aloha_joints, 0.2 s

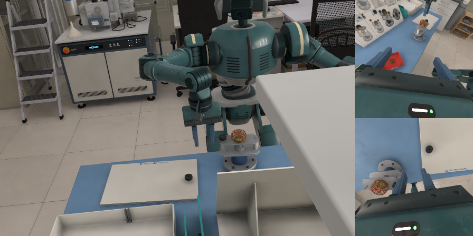R joints 104 35 -95 67 -80 98 32, 568 -244 127, -1 1 -100, 1 -100 -1, 37. L joints 41 47 -5 110 -78 85 -29, 463 206 205, 32 -83 -46, -94 -34 -4, 110. Torso joints 313. Camera 1476 -317 719, -88 0 -48, 6 99 -10
[0.723, 0.819, -0.084, 1.912, -1.364, 1.482, -0.502, 1.00, 1.820, 0.605, -1.657, 1.168, -1.388, 1.705, 0.554, 0.34, 0.313]

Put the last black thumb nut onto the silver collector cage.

[0.723, 0.819, -0.084, 1.912, -1.363, 1.483, -0.503, 1.00, 1.750, 0.625, -1.655, 1.097, -1.441, 1.653, 0.040, 0.34, 0.313]
